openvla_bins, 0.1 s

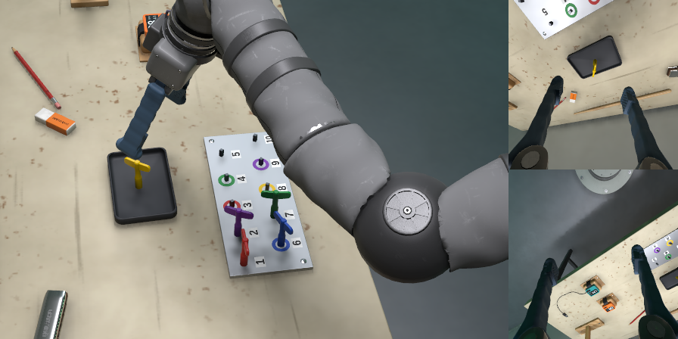R 200 -297 1199, -4 70 71, -30 67 -68, 124. L -128 -66 1079, -36 54 76, -42 64 -65, 99. Camera 1678, 5 -70 -72

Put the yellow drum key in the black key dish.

128 128 128 128 128 128 255 132 126 124 127 128 128 255
